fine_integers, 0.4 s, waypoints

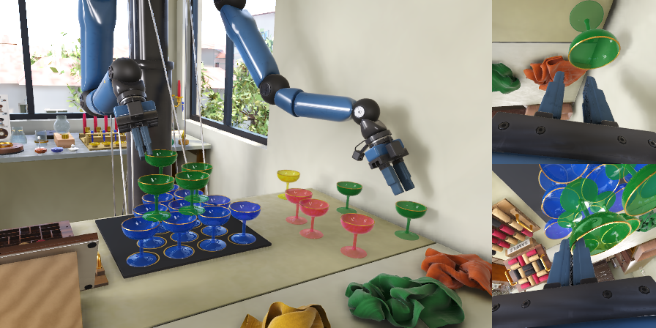R 424 -220 868, 59 0 -81, 26 95 19, 7. L 733 351 790, 59 8 -81, 13 97 19, 28. Base. Camera 1281 -541 1070, -79 56 -24, 57 82 4
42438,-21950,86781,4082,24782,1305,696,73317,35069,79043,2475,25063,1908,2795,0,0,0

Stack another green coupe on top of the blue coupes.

43264,-21514,83979,4083,24775,1326,34,73693,35161,75049,2472,25073,1902,2795,-11,-9,0
